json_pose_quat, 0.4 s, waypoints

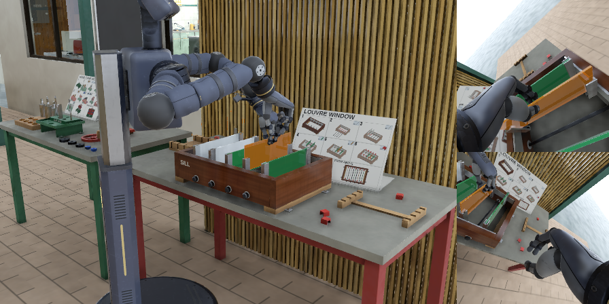R 340 -420 331, 0 0 -100, 96 30 0, 20, tips 16 29 124, 24 64 126, 6 65 125, -10 40 66, -21 39 59. L 469 -80 200, 1 -3 -100, -47 88 -3, 0, tips 15 -39 124, 25 -54 125, 7 -54 126, -10 -43 56, -22 -41 51. Base. Camera -256 -1725 683, 31 91 -28, 95 -32 -1
{"right": {"position": [0.340, -0.420, 0.331], "rotation": [0.001, -0.594, -0.805, 0.001], "gripper": 0.020, "thumb": [0.016, 0.029, 0.124], "index": [0.024, 0.064, 0.126], "middle": [0.006, 0.065, 0.125], "ring": [-0.010, 0.040, 0.066], "little": [-0.021, 0.039, 0.059]}, "left": {"position": [0.469, -0.080, 0.200], "rotation": [0.000, 0.241, -0.970, 0.017], "gripper": 0.000, "thumb": [0.015, -0.039, 0.124], "index": [0.025, -0.054, 0.125], "middle": [0.007, -0.054, 0.126], "ring": [-0.010, -0.043, 0.056], "little": [-0.022, -0.041, 0.051]}, "base": [0.000, 0.000, 0.000]}

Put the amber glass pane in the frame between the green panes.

{"right": {"index": [0.024, 0.065, 0.125]}, "left": {"position": [0.469, -0.081, 0.158], "rotation": [-0.004, 0.241, -0.970, 0.018], "thumb": [0.017, -0.053, 0.120], "index": [0.022, -0.047, 0.123], "middle": [0.006, -0.046, 0.122], "little": [-0.021, -0.040, 0.052]}, "base": [0.000, 0.000, -0.001]}
